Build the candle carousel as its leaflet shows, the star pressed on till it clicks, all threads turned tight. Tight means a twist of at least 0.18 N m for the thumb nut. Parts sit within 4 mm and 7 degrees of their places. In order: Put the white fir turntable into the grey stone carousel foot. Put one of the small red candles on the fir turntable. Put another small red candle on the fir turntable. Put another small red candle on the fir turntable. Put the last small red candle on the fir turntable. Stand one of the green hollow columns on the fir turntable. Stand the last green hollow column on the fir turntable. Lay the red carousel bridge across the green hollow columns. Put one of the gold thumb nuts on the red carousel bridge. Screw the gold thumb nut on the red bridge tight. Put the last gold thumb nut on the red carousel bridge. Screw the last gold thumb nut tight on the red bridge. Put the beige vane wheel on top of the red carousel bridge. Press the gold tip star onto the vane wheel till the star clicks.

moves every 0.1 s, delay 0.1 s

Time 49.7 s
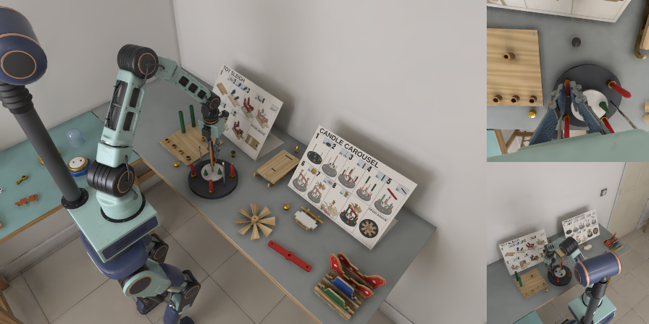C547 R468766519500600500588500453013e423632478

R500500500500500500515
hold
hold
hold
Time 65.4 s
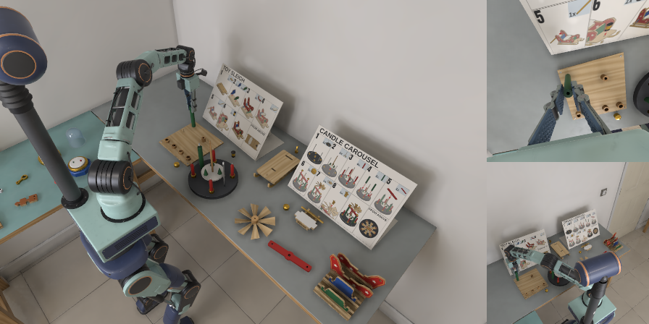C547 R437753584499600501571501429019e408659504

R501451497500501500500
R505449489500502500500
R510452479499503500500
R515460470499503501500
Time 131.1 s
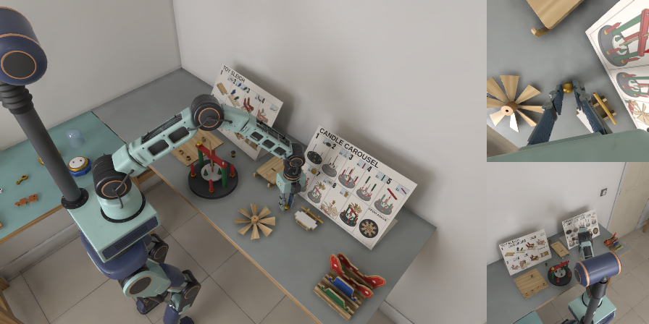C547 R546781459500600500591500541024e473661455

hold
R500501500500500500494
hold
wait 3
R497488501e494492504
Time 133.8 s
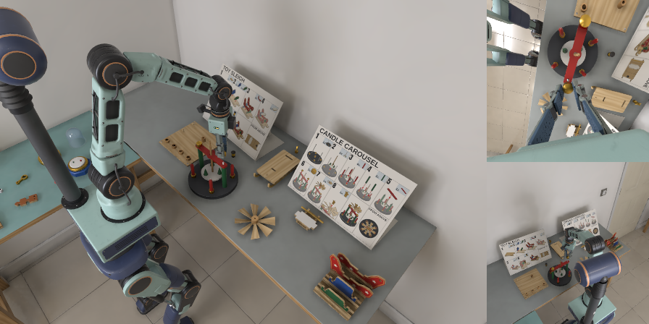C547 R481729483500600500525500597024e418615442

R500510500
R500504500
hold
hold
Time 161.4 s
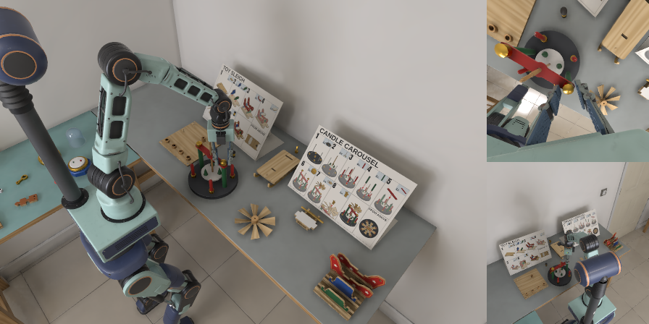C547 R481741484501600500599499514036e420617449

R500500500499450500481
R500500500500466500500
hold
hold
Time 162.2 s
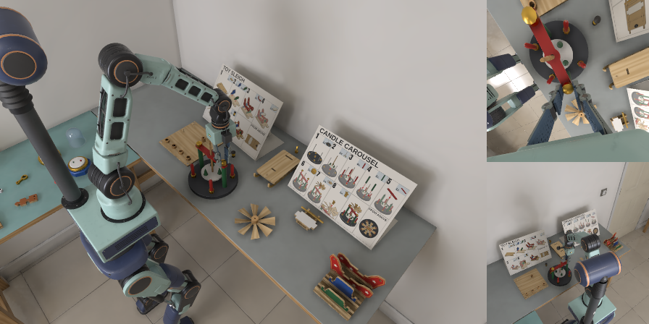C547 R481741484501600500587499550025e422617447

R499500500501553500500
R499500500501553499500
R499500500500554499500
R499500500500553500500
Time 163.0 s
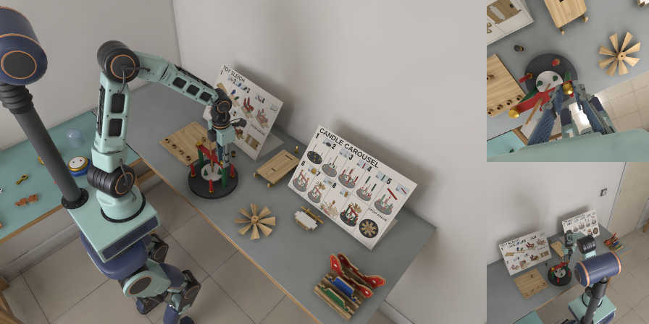C547 R481742484500600500547500412025e418618453

R498500500501553500500
R498500501501553500500
R498500501500554500500
R498500501500553500500
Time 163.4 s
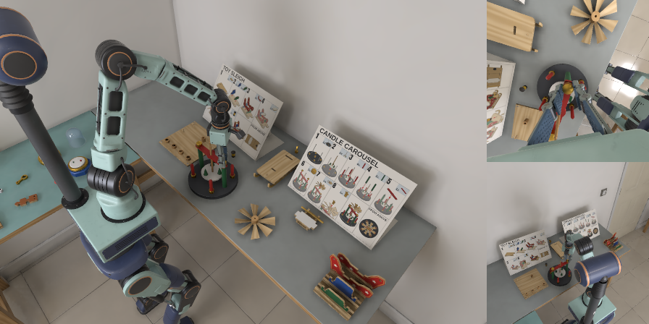C547 R481742483501600500469500405025e416619457

R499499501501553500500e492503513
R499499501501554500500
R499499501501553499500
R499499501500542499500
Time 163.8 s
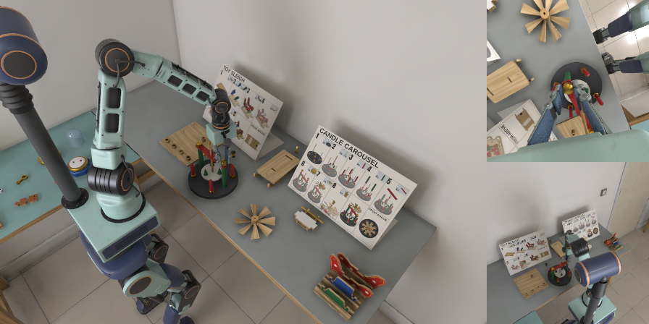C547 R481742483500600500410500456025e413620462

R499499501500528499500
R499499501501522500500
R499499501501519500500
R499499501500513500500
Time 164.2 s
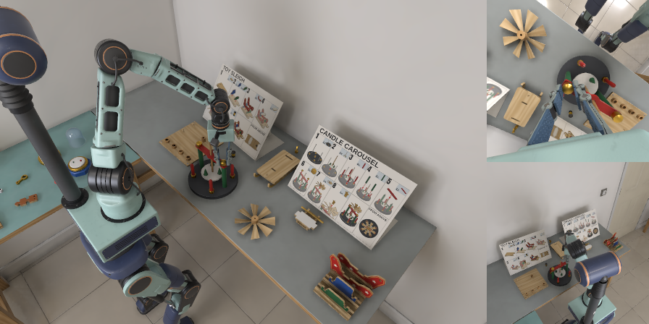C547 R481742484501600500400501498025e410622466

R499499500500505500490
hold
hold
hold
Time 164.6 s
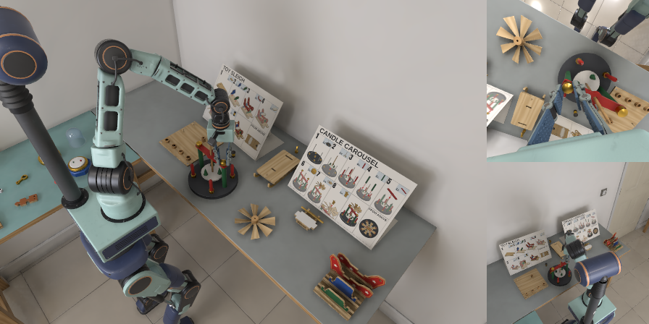C547 R481742484501600500400501507024e410622467

hold
R499499500500505500500
R499499500500511500500
R499499500500514500500
R499499500500514500500
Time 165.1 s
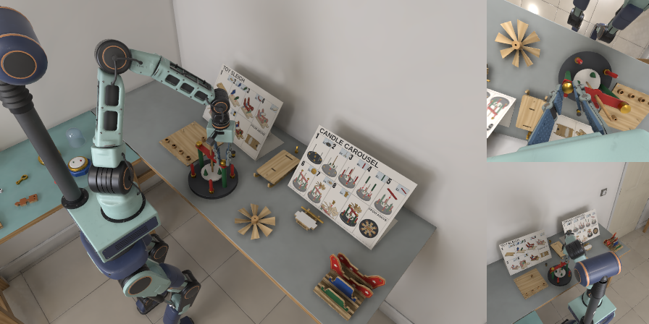C547 R481742484501600500401500517024e409623468

R499499499500509500500
hold
hold
R499499500500500500512
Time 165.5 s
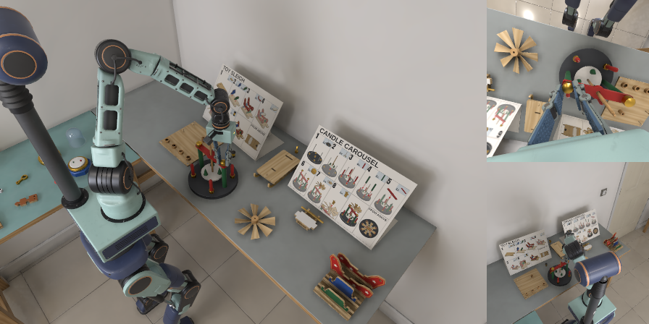C547 R481742484501600500404501527024e409623469

hold
hold
hold
R500498499
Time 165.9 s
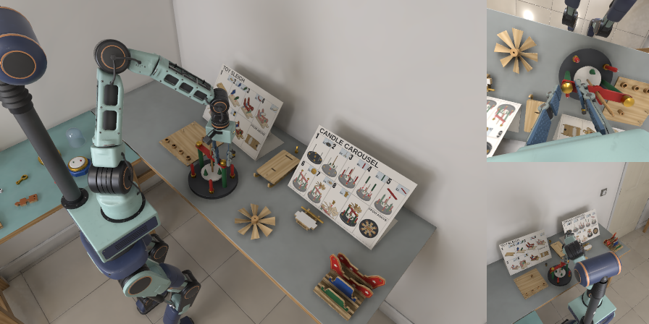C547 R481741484501600500404501527036e409623469

R500488499500496500500
R502476498500491500500
R512468491500485500500
R524469483499482500500
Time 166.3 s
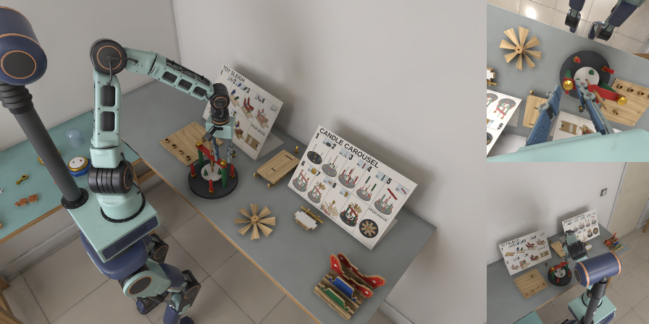C547 R482734483501600500402501518036e407621465

R533484473499481501500
R537502468500480501500
R533517465500481500500
R527526463500481500507
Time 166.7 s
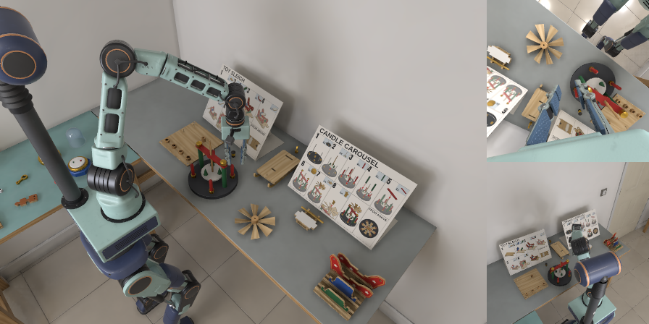C547 R496730471500600500401500489036e416621462

R522532464500480500500
R520535466500481500500
R518538467500481499500e533515501
R517539469500481499500
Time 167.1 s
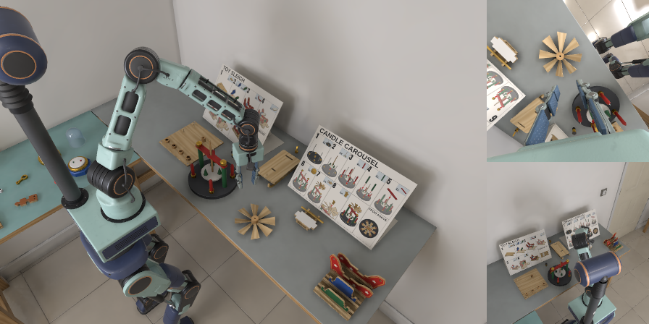C547 R506744456499600500408499461043e431626462

R515541471500481500500
R514541474500482500500
R510538482500489499500
R506533488
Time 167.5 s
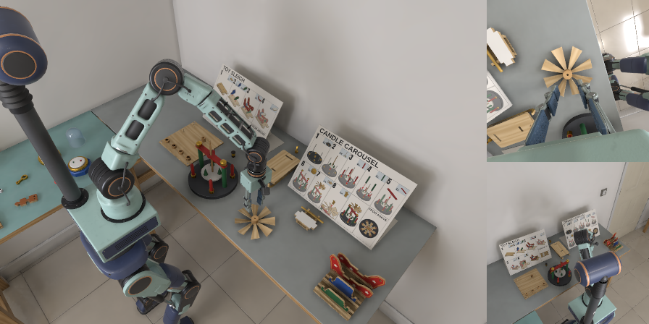C547 R512763444499600500421499438043e447634460

R502523495
R500514498
R500506500
R500502500
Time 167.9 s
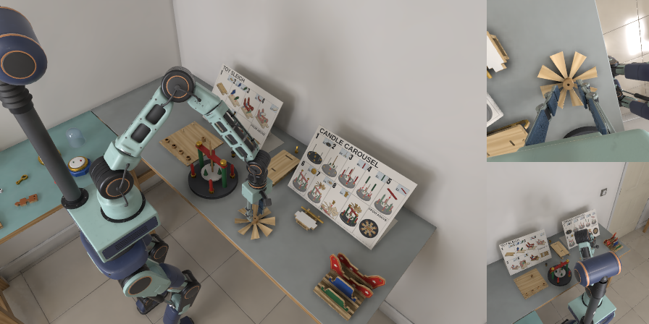C547 R513772442500600500422500437043e454639460

hold
hold
R500508500
R499515500
R500514500
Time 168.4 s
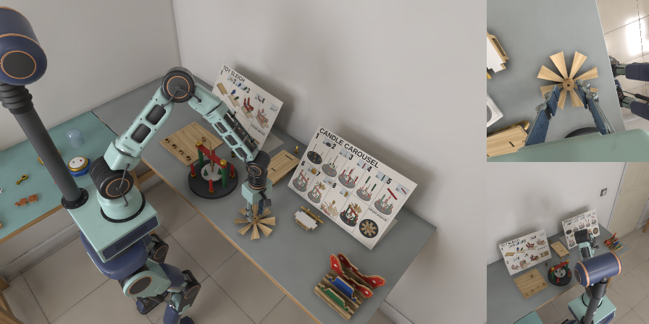C547 R513773442500600500422500437043e455640460

R500509500
hold
hold
R500500500
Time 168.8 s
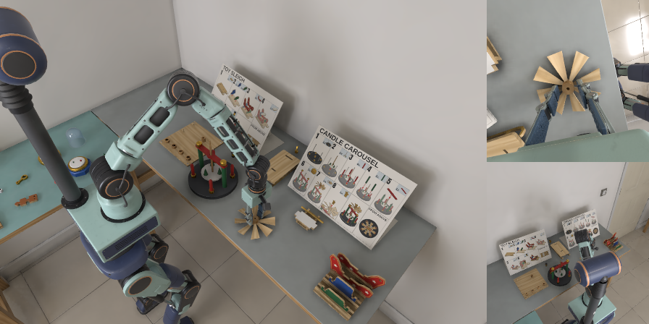C547 R513778442500600500422500437043e457643460

R500500500501500500478
hold
R500500500
hold
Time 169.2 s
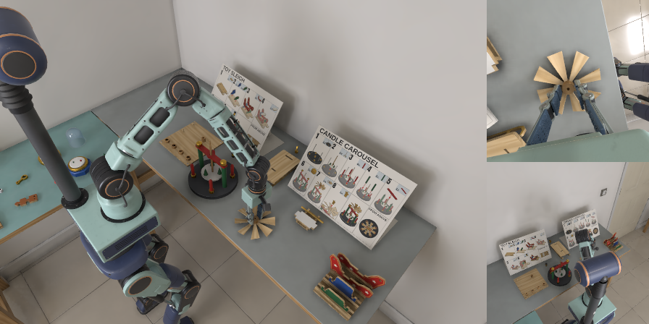C547 R513778442500600501422501437028e458642459

hold
hold
hold
R500501500500500500490
hold
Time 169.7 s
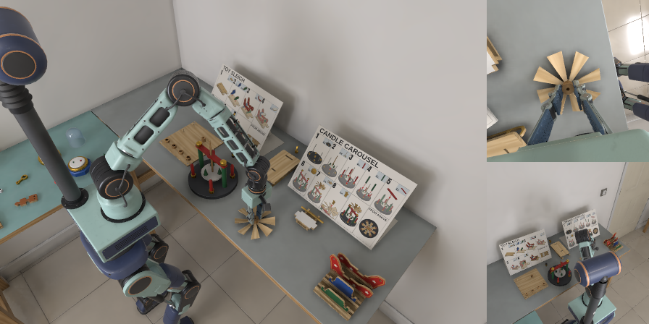C547 R513778442500600501422501437027e458642459

hold
hold
hold
R500489500
R499475501500499500500
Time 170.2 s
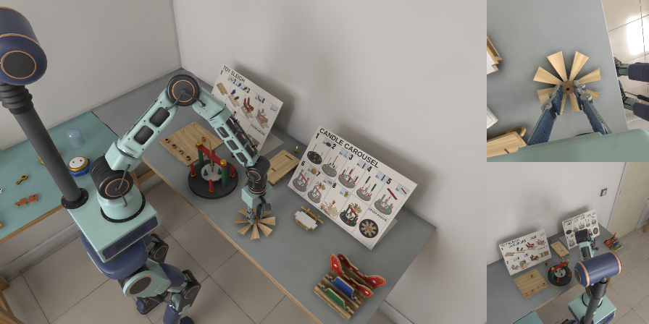C547 R513777442500600501422500437026e458642459

R496461505500496500500
R493454510499492500500
R490452516499489500500
R487454521500487500500
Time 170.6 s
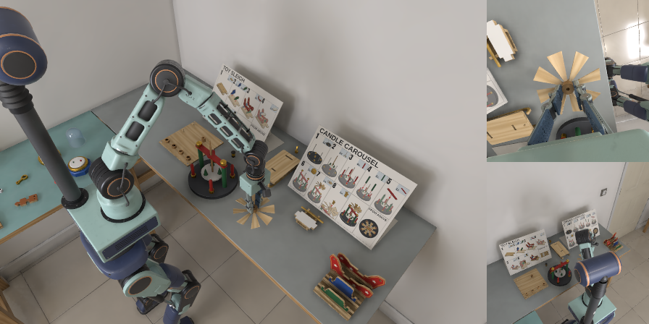C547 R511760445501600501428501431026e448633458

R485456524500487501500
R483457526499487501500
R483459528500486500500
R483460528500486500500
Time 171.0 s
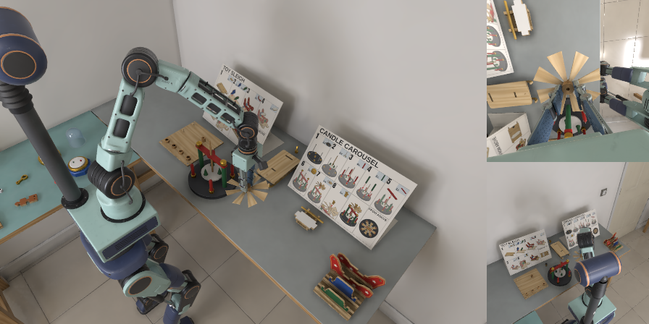C547 R504740456501600500443501418026e432623455

R483460528500487501500
R483459529500486501500
R483460529500486501500
R483461529500487501500
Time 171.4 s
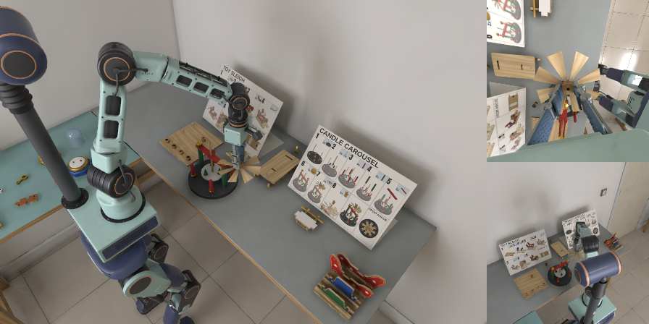C547 R496722468501600500462501408026e419617448

R481462531500487500500
R478465532500487500500
R473471532500486501500
R469479533500486501500
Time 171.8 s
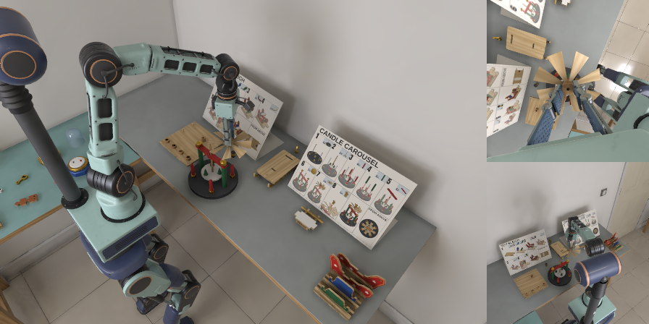C547 R487706481502600500481500402026e412614442

R464489533500487500500
R463499529500489500500
R470512522500493501500
R480522515500497501500
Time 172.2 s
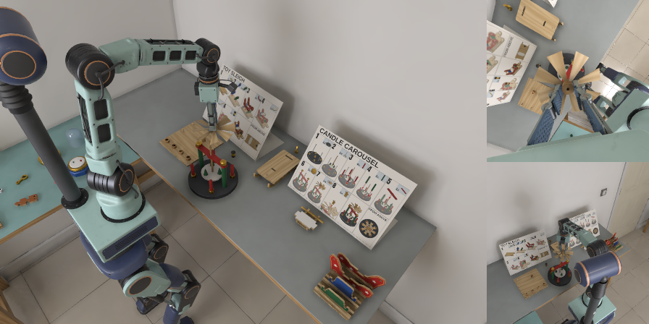C547 R471702494502600500500500400026e407612437

R490525508
R496522502
R499516500
R501509500
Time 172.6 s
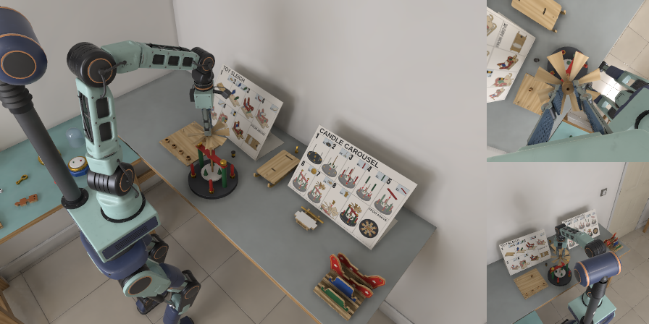C547 R467712497501600499501499400026e407613440

R500504500
hold
hold
hold
R502500498501500501500
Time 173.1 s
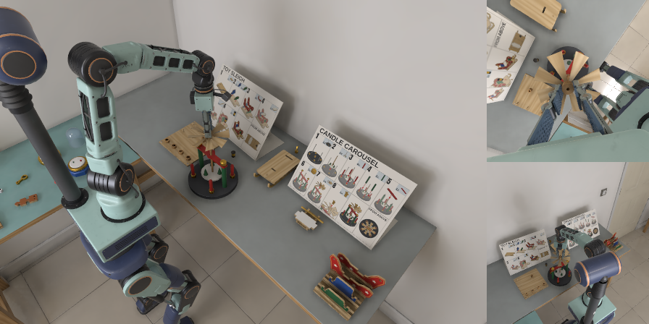C547 R467714497501600500501500400026e407613441

R503501497
R502506498501500501500
R500511500
R499511500
